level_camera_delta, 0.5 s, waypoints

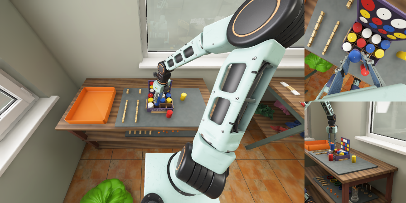R 43 571 480, -10 99 9, 70 1 71, 43. Base. Head 0 52. Camera 736, 0 78 62, 100 0 0

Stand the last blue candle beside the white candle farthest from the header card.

R501518503502500501496 B500500500
